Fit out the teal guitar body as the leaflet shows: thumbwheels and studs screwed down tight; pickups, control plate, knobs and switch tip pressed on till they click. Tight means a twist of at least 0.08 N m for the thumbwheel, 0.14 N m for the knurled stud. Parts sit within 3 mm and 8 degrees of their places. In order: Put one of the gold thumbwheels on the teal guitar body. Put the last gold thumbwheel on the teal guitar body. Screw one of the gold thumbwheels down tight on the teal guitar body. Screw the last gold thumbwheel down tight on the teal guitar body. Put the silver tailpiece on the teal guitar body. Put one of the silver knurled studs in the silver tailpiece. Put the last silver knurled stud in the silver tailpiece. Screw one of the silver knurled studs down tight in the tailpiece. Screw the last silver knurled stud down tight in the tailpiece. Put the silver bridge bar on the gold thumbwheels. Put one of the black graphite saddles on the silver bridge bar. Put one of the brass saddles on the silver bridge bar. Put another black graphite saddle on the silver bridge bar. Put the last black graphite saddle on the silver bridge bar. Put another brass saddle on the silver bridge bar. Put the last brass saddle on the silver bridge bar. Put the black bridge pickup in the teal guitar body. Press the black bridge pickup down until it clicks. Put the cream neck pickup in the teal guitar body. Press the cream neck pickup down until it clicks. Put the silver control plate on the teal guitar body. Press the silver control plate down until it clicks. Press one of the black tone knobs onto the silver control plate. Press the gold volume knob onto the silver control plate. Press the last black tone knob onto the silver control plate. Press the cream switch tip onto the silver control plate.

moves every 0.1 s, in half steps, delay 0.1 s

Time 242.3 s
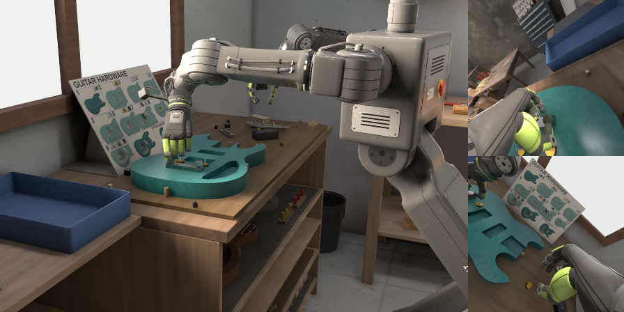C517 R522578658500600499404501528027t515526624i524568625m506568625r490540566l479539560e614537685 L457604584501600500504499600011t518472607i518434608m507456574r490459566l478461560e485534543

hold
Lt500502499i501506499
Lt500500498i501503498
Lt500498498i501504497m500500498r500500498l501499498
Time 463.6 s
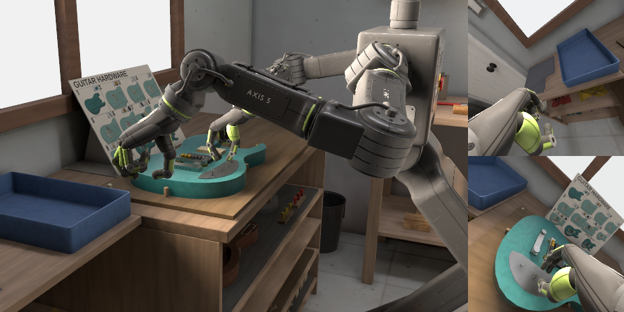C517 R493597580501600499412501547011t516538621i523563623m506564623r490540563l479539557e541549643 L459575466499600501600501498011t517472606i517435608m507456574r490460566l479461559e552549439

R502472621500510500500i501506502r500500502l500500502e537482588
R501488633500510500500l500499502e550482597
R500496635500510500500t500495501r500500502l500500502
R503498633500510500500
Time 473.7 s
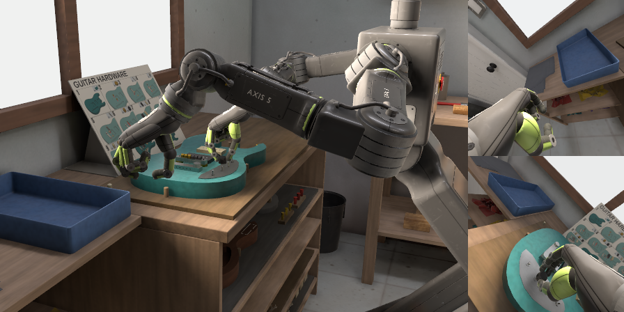C517 R492599576498600500400498506012t515532624i523560625m506559625r490542556l478541551e544551648 L459575466499600501600501498011t517472606i517435608m507456574r490460566l479461559e552549439

R502502500502500500500
R502502500
R502502502
R502504502
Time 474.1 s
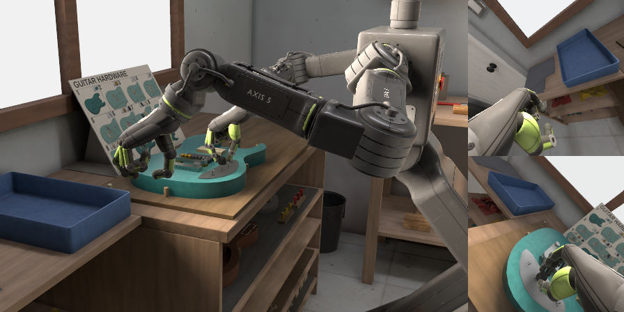C517 R492600576498600500400498506012t515532624i523560625m506559625r490542556l478541551e543552648 L459575466499600501600501498011t517472606i517435608m507456574r490460566l479461559e552549439

R502504502
R502504500
R502504500e498498498
R502504500e498498498
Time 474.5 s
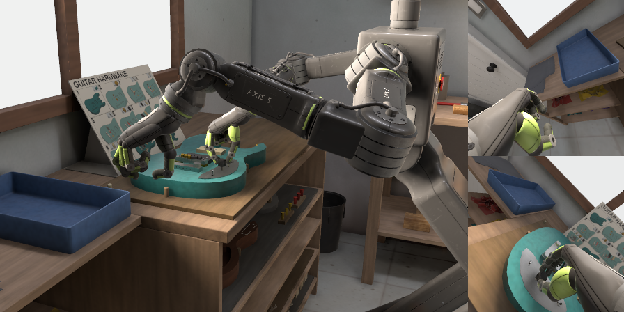C517 R492602576498600500400498506012t515532624i523560625m506559625r490542556l478541551e544552648 L459575466499600501600501498011t517472606i517435608m507456574r490460566l479461559e552549439

Re498498498
R502500500
hold
hold
R504504503
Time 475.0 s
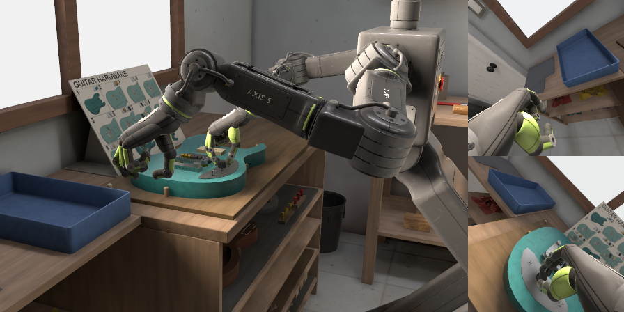C517 R492602576498600500400498506012t515532624i523560625m506559625r490542556l478541551e543552648 L459575466499600501600501498011t517472606i517435608m507456574r490460566l479461559e552549439

R504510503
R502512502
R502510500
R502508500
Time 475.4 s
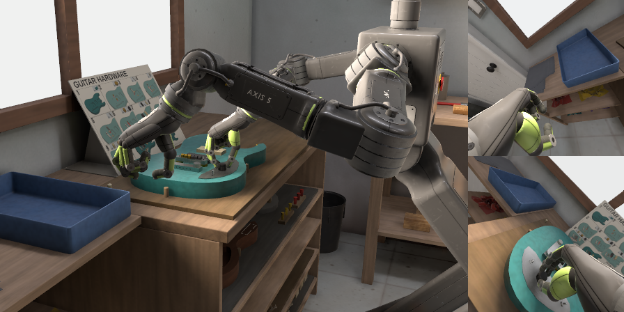C517 R492604576498600500400498506012t515532624i523560625m506559625r490542556l478541551e544553648 L459575466499600501600501498011t517472606i517435608m507456574r490460566l479461559e552549439

hold
R502506502
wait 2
R502502502
R502498502
R502496502
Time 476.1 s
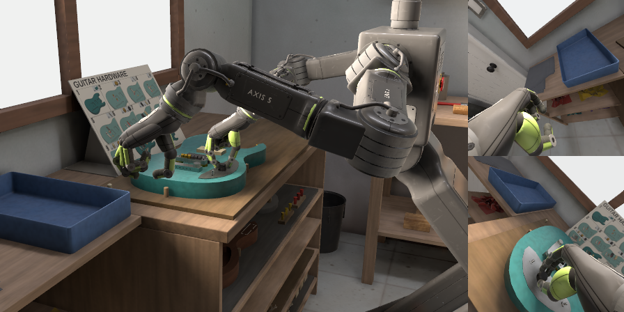C517 R492604576498600500400498506012t515532624i523560625m506559625r490542556l478541551e544553648 L460575466499600501600501498011t517472606i517435608m507456574r490460566l479461559e552549439

R502494502
R502492502
hold
hold
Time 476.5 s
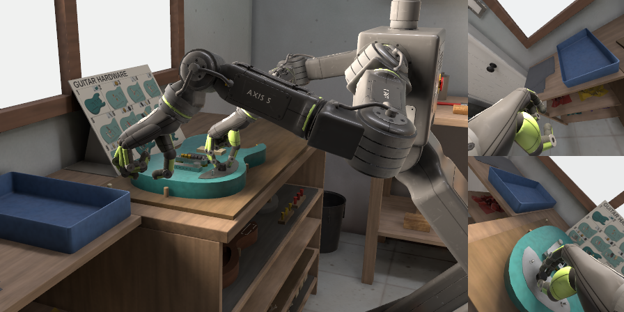C517 R492604576498600500400498506014t515531624i523561626m506559626r490542556l478541551e544553648 L459575466499600501600501498011t517472606i517435608m507456574r490460566l479461559e552549439

R502496502t501511497i499494498m500495498
R502498502t500501500i500500501m500499500
Rt500498500i500502500m500502500
Rt500496500i500504500m500504500
Rt500494499i500507499m500509499r500499502l500499501
Rt500494500i500507500r500497503l501497503
Rt500497500i500504500m500505500r500498506l501498505
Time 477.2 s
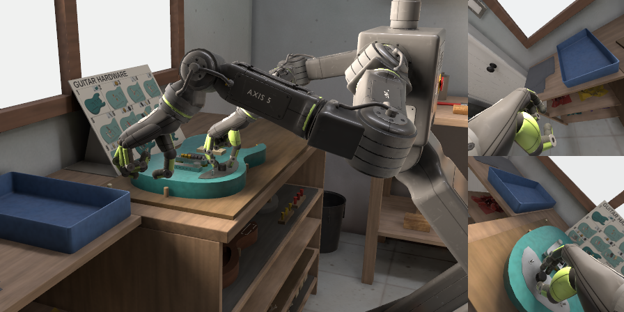C517 R492604576498600500400498506027t515526624i523567625m506567625r490541558l478540552e544553648 L459575466499600501600501498011t517472606i517435608m507456574r490460566l479461559e552549439

R504496501r500499504l500499503
R504482501r500500503l500500502
R503466504r500500502l500501503
R509450523r500500502
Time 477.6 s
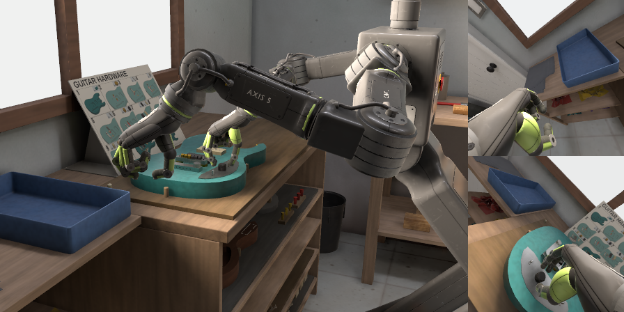C517 R492601576498600500400498506029t515525624i523569625m506569625r490540562l478539556e544552648 L459575466499600501600501498011t517472606i517435608m507456574r490460566l479461559e552549439

R520446551r500500502e516466546
R529458588498502500500r500500502l500500502e540470580
R537478618498504498500r500500502e562484597
R541490630500504498500r500500502e579492601
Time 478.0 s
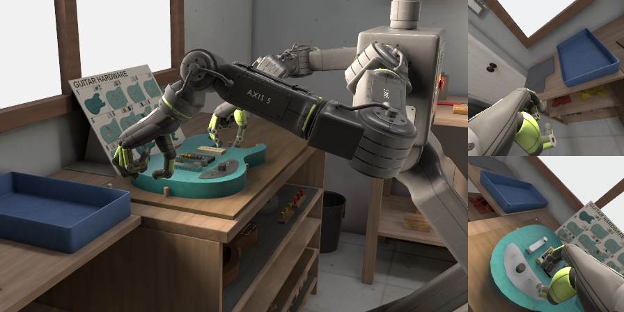C517 R497592594498600500400498508029t515525624i523569625m506569625r490540565l478540559e552546664 L459575466499600501600501498011t517472606i517435608m507456574r490460566l479461559e552549439

R543496631500504498500l501499501e592494597
R542498629e603490590
R542500629500504498500e611492579
R541498630e620488570
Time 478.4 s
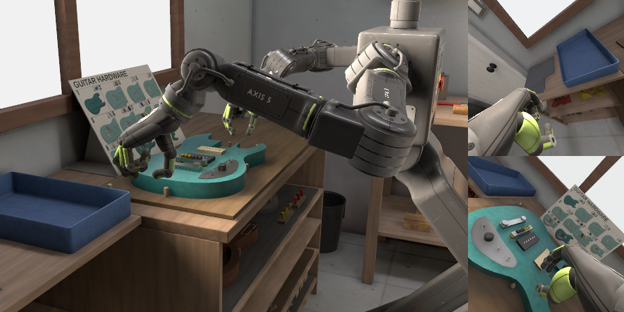C517 R506592622499600500401499510029t515525624i523569625m506569625r490540566l479539560e575545684 L459575466499600501600501498011t517472606i517435608m507456574r490460566l479461559e552549439

R541498630498504498500e623486559
R541500630e621482544
R542504629500504498500
R539520620
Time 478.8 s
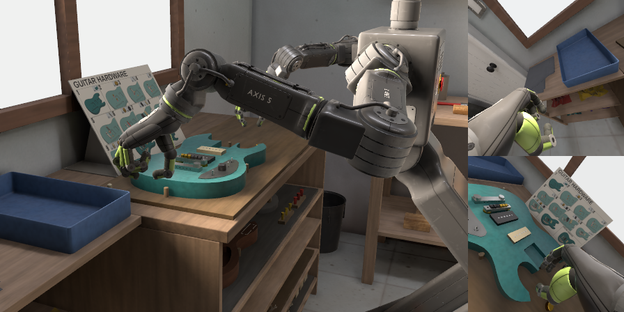C517 R515593650500600499401500513029t515525624i523569625m506569625r490540566l479539560e601541693 L460575466499600501600501498011t517472606i517435608m507456574r490460566l479461559e552549439

R535536605500504500500
R523546574
R513548542
R506538517
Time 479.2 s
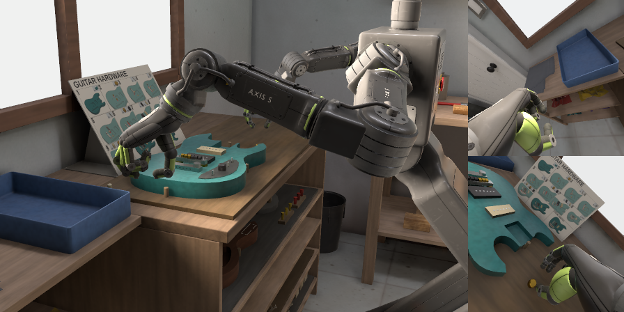C517 R520602666500600499401500514029t515525624i523569625m506569625r490540566l479539560e614543694 L460575466499600501600501498011t517472606i517435608m507456574r490460566l479461559e552549439

R503524504
R500510502
R500502500
hold
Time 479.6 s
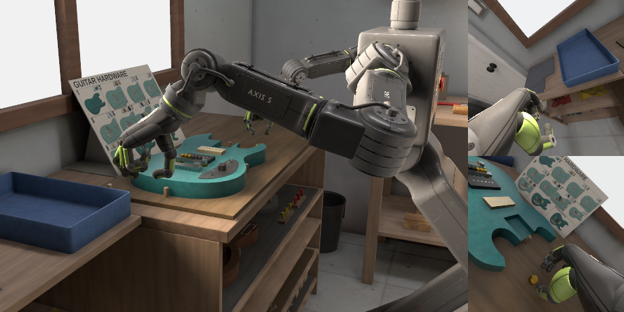C517 R520605667500600499401500515029t515525624i523569625m506569625r490540566l479539560e614544694 L460575466499600501600501498011t517472606i517435608m507456574r490460566l479461559e552549439

hold
hold
hold
R500500500
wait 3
R500522500
R500546502
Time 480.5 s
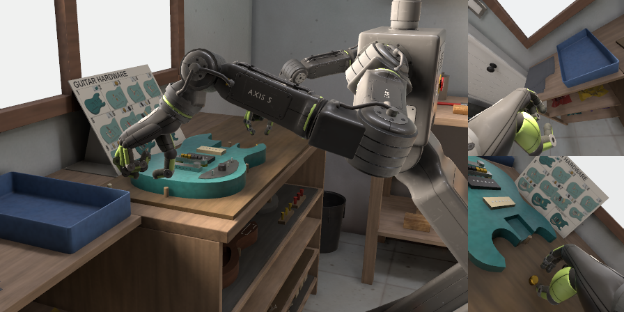C517 R520606667500600499401500515029t515525624i523569625m506569625r490540566l479539560e613545694 L460575466499600501600501498011t517472606i517435608m507456574r490460566l479461559e552549439

R500548502
R500536502
R502522500
R502510500
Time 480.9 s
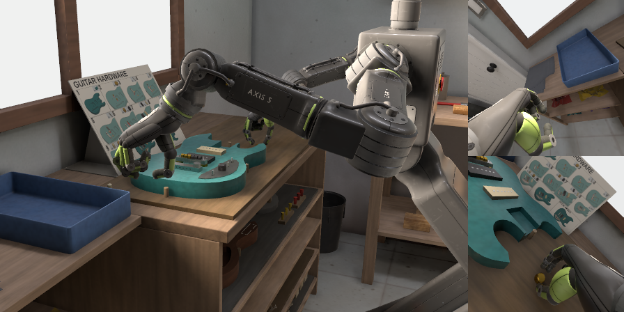C517 R520615667500600499401501515029t515525624i523569625m506569625r490540566l479539560e612548694 L459575466499600501600501498011t517472606i517435608m507456574r490460566l479461559e552549439

hold
hold
hold
R500500502t500505500i500495500m500495500
hold
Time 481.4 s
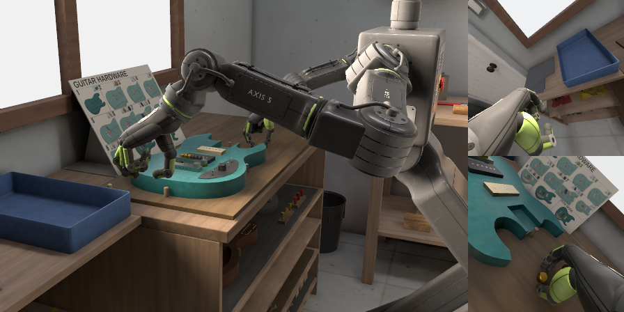C517 R520616667500600499401500515027t515525624i523568626m506568625r490540566l479539560e612548694 L460575466499600501600501498011t517472606i517435608m507456574r490460566l479461559e552549439

R502500502i500495500m500495500
Rt500504500i500495500m500495500
Rt500504500i500495500m500495500
Rt500504500i500494500m500495500
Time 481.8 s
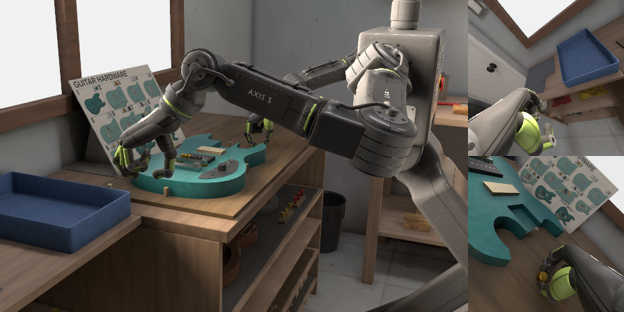C517 R520616667500600499401500515016t515530624i523562626m506561626r490540566l479539560e612548694 L460575466499600501600501498011t517472606i517435608m507456574r490460566l479461559e552549439

Rt500503499i500497499m500498499
Rt501512496i499494497m500495497r500501498l500500498
Rt502521492i498491496m500492495r500500497
Rt503523491i498490496m499490495l501500497
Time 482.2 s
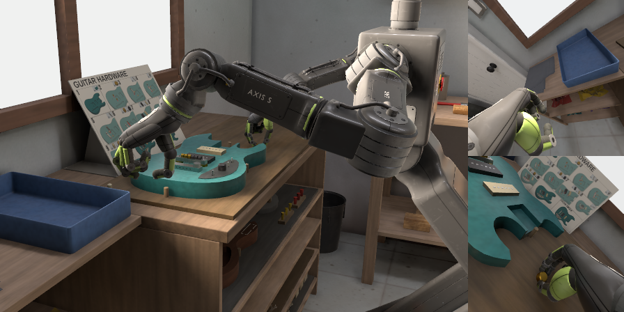C517 R520616667500600499401500515013t515532624i524560625m506560625r490540564l479539559e612548694 L460575466499600501600501498011t517472606i517435608m507456574r490460566l479461559e552549439

R500496500t502522492i498489496r500500497l501501497
R500490500i498488496r500500497
R502480500t502520493r500500497l501500497
R502468502r500500497l500500498e502482502
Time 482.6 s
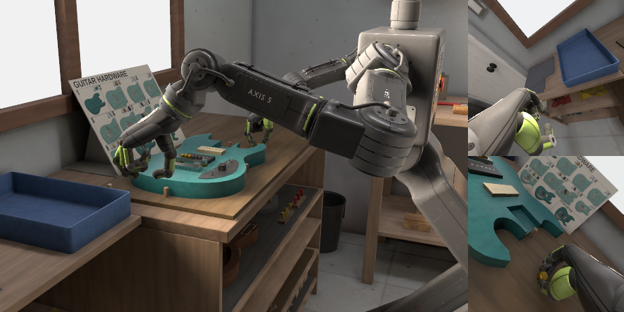C517 R520614667500600499401500515012t515533624i524560625m505560625r490540561l479540555e612547694 L459575466499600501600501498011t517472606i517435608m507456574r490460566l479461559e552549439

R500452500
R500434498r500501497l500500498
R498426486
R491424464l500501498
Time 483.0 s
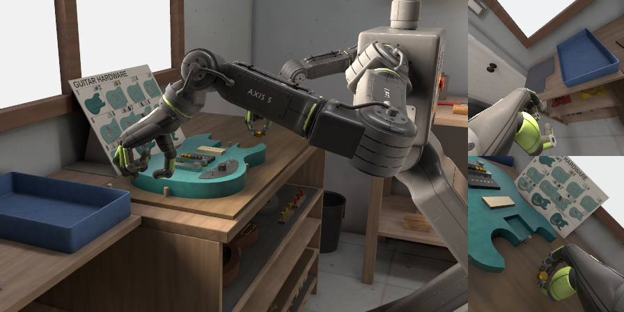C517 R520602666500600499401500515012t515533624i524560625m505560625r490541558l479540553e613543694 L460575466499600501600501498011t517472606i517435608m507456574r490460566l479461559e552549439

R481434433500498500500
R471454401500496500500r499501499
R465476380500496500500e399502485
R463490370500496502500r500501499l500501499e385504473
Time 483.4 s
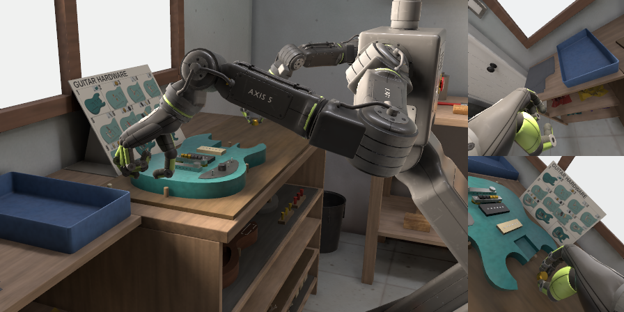C517 R514592646500600499401500513012t515533624i524560625m505560625r490541557l478541552e598542693 L460575466499600501600501498011t517472606i517435608m507456574r490460566l479461559e552549439

R463496368500496502500e376510458
R465500368500496502500e378516446
R463498370500496502500r500502499e380510434
R463498370500496502500
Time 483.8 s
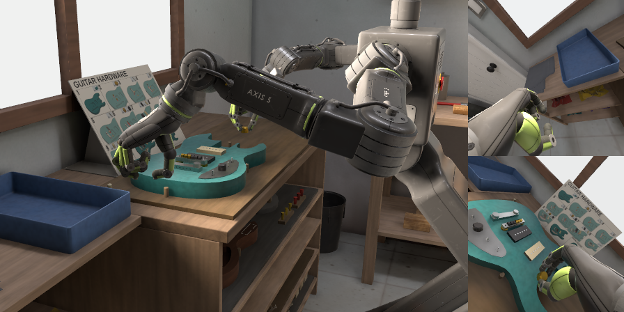C517 R505591618499600499400499510012t515533624i524560625m505560625r490542556l478542551e571544681 L459575466499600501600501498011t517472606i517435608m507456574r490460566l479461559e552549439

R465502370500496502500
R467508371500496502500
R472518391500496502500e427514410
R482530425e456516436
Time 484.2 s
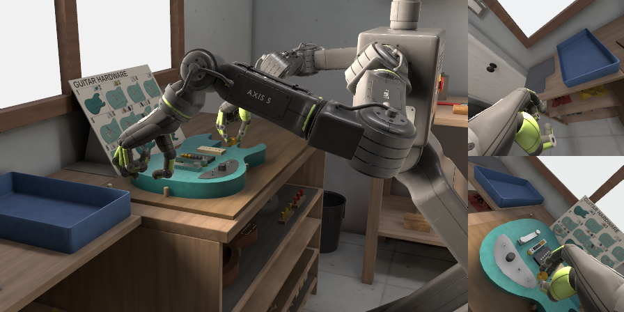C517 R497594591498600500400498507012t515533624i524560625m505560625r490543556l478542551e551547662 L459575466499600501600501498011t517472606i517435608m507456574r490460566l479461559e552549439

R489532460500498502500
R498526486
R502514498
hold
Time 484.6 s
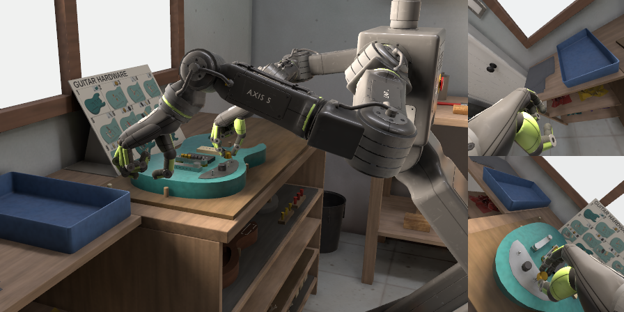C517 R495599585498600500400498506012t515533624i524560625m505560625r490543556l478542551e548551657 L459575466499600501600501498011t517472606i517435608m507456574r490460566l479461559e552549439

hold
hold
R504500501
R504502501
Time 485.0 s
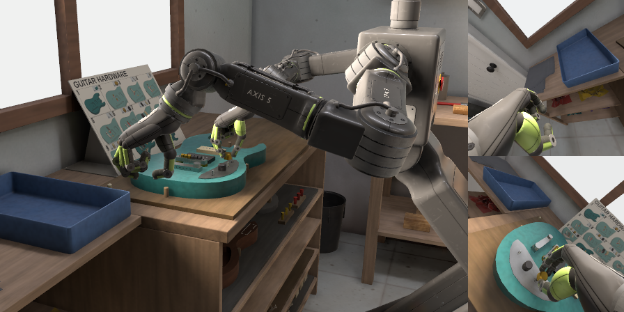C517 R495600585498600499400498506012t515533624i524560625m505560625r490543556l478542551e548551657 L459575466499600501600501498011t517472606i517435608m507456574r490460566l479461559e552549439

R504502503
R502504502
R502504500
R502502500
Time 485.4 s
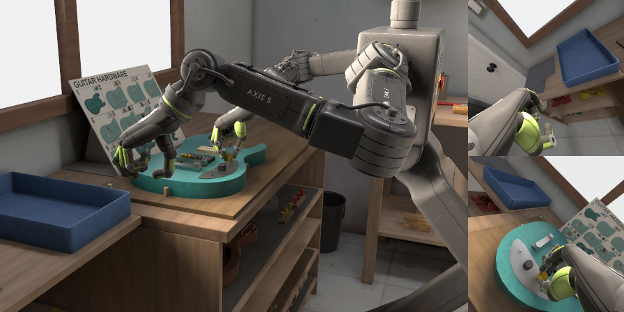C517 R496601585498600499400498506012t515533624i524560625m505560625r490543556l478542551e548552657 L459575466499600501600501498011t517472606i517435608m507456574r490460566l479461559e552549439

R502502500
R502504500
R502504500
R502502502
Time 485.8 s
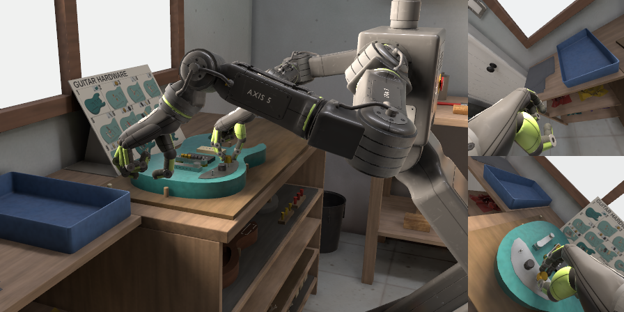C517 R496602585498600499400498506012t515533624i524560625m505560625r490543556l478542551e548552657 L459575466499600501600501498011t517472606i517435608m507456574r490460566l479461559e552549439

hold
hold
Ri498487496m501491497
hold
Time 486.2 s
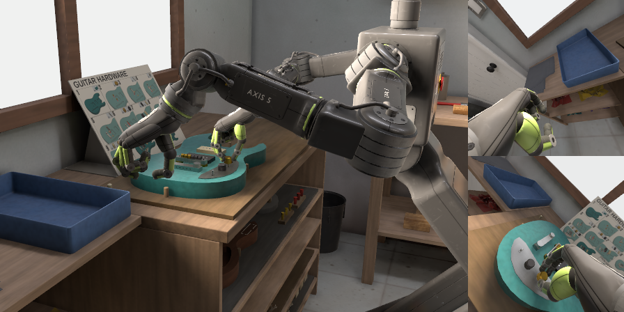C517 R496602585498600499400498506012t515533624i524560625m506560625r490543556l478542551e549553657 L459575466499600501600501498011t517472606i517435608m507456574r490460566l479461559e552549439

hold
hold
R504498501
hold
